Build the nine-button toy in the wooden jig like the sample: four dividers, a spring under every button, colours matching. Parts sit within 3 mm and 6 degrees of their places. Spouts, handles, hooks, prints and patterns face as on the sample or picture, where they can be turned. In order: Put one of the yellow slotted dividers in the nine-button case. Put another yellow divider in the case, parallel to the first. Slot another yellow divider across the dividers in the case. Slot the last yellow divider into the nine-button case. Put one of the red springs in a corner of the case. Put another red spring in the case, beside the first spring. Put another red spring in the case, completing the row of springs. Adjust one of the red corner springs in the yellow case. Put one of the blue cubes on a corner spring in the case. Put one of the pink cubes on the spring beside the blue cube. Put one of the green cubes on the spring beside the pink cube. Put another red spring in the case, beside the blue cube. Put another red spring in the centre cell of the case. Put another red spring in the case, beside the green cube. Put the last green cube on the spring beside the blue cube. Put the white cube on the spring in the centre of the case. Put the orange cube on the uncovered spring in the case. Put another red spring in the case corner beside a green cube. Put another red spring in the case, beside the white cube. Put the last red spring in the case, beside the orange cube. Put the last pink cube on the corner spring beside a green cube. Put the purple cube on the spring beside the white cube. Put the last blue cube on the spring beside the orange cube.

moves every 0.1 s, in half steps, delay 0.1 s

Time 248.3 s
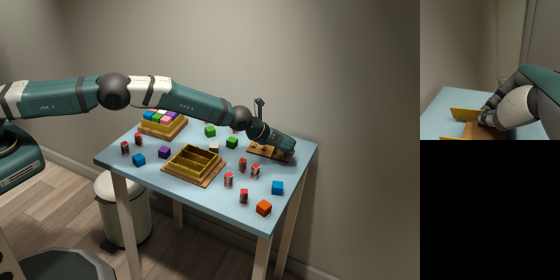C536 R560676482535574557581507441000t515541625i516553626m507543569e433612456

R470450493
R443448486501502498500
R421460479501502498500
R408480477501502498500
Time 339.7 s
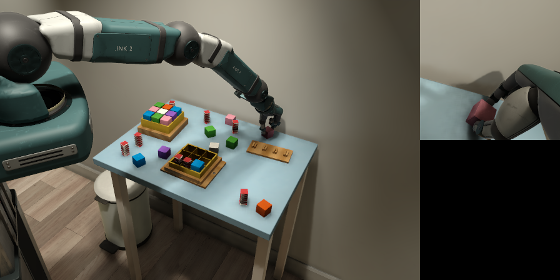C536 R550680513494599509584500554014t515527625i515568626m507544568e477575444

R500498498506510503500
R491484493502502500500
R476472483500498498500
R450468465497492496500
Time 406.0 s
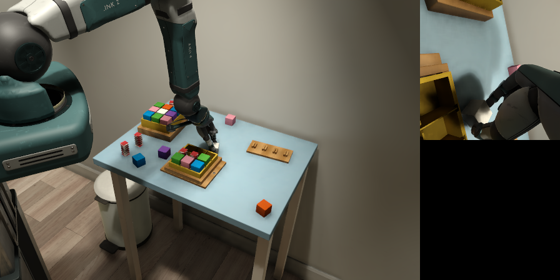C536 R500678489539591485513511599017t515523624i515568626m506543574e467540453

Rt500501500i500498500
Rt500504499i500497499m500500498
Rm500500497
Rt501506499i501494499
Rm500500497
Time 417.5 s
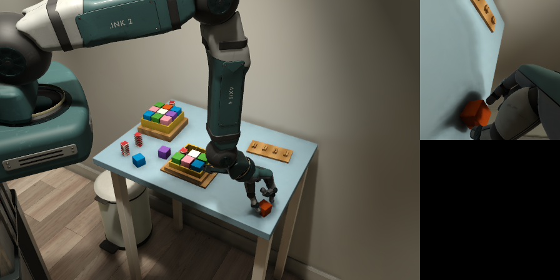C536 R534678421526592472573500568025t515519625i515575626m507543574e495540412

Rt500506500i500493500
Rt500505500i500492500
Rt500505500i500493500
Rt501502499i501496499
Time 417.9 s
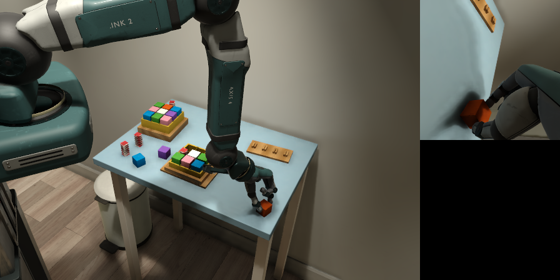C536 R534678421526592472573500568015t515525625i515567626m507543574e495540412

Rt501505499i501495498m500500498
Rm500500497
Rt500505499
Rm500500497
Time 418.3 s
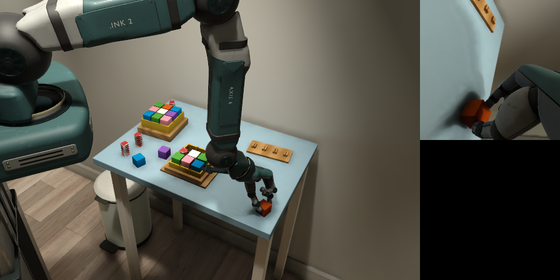C536 R534678421526592472573500568015t515525625i515566626m507543572e495540412

hold
hold
R502500500507510505500
R502500498515522512500
R504500497518528515500
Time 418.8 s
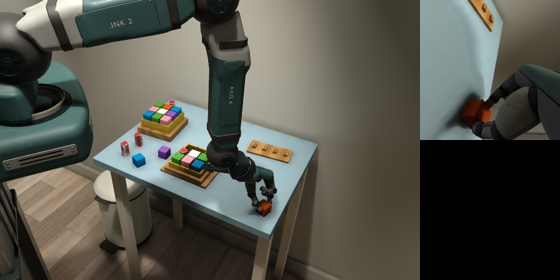C536 R534678421522594474577500564015t515525625i515566626m507544569e495540412

R504500497520530515500
R504500497520530513500
R503500496519530511500
R501500496519530509500
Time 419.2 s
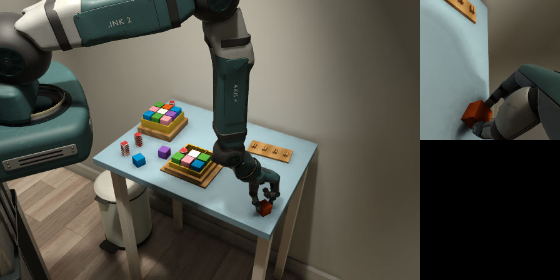C536 R535678421508598485589500546015t514525625i515566625m507543569e495539410

R501500496519530509500
R501500496519530507500
R503500494522530505500
R501502494522532505500
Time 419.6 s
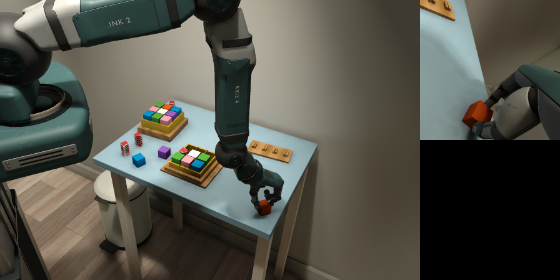C536 R535678421501600498597500526015t514525624i515566626m507543569e495538408

R501502494522530503500
R499502496522530503500
R499502496522530501500
R499502496522530499500
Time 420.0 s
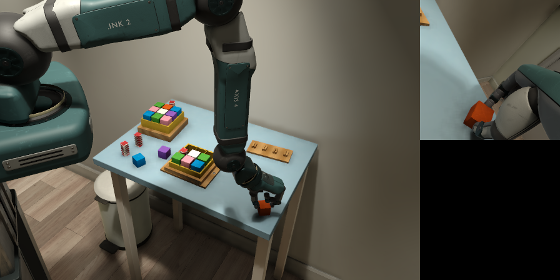C536 R535678421500599514600500503015t514525624i515566626m507543569e496539407

R499502496520528499500
R499502496514518500500
R498498498508510499500
R496478501502502498500
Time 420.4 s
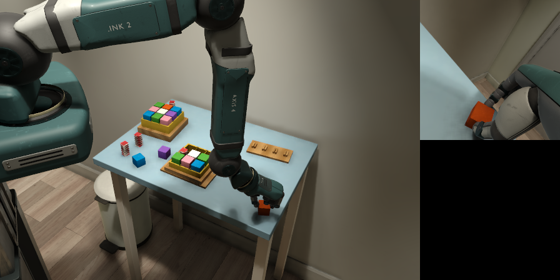C536 R534678420503596526599500486015t514525624i515566626m507543569e496541406

R490456511498494500500
R472446531492482499500
R449450550490472499500
R435464562488466496500t502504499i500496499m500500499
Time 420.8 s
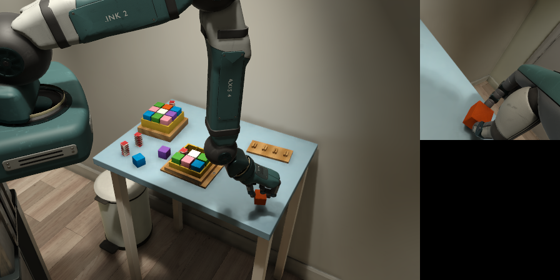C536 R530670424502597524600499494015t514525624i515566626m507543569e494533407

R430478567488464496500
R432486568488462498500
R433488566488462498500
R433488566488462496500
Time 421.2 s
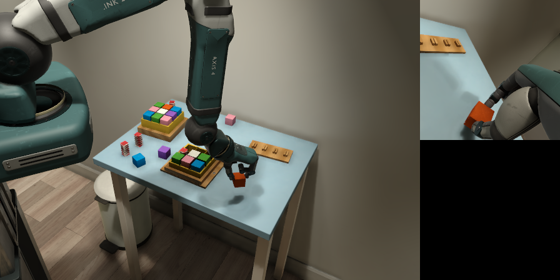C536 R516665437499599515598497520015t516525624i515566625m507544568e489527418

R433490566490464497500
R433490564490464497500
R435490562491464495500
R435490562491462495500t499504499
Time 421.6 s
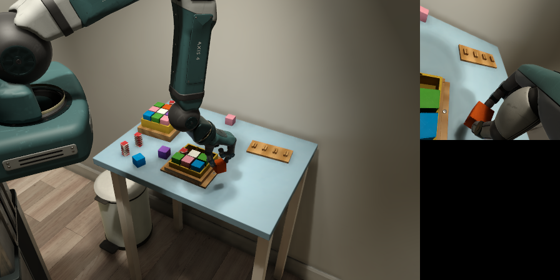C536 R502663449500600507589497546015t516525624i515566625m507544568e482523429

R435490562491462495500
R436490560493464495500
R436490560493464495500
R436494558493462495500
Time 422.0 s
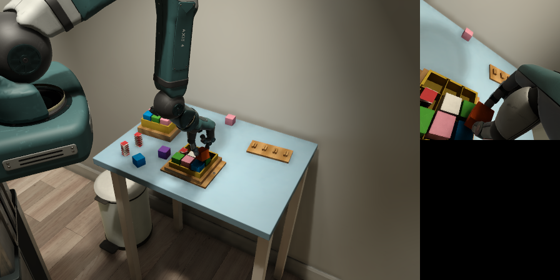C536 R489661461503600501573497568015t515525624i515566625m507544568e473521439

R436498556493464493500
R447508547495470495500
R459516537495476495500
R477512521498486498500
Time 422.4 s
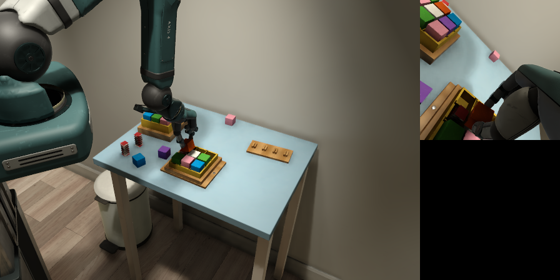C536 R478661471508600496554499584015t515525624i515566625m507544568e464520448

hold
R498500502
hold
R502498502
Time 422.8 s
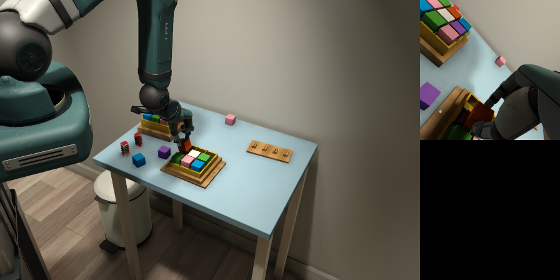C536 R476662473509600496551499586015t515525624i515566625m507544568e462522450

R510492513502504502500
R521488525503508504500
R535498541509516509500
R545512554513524512500
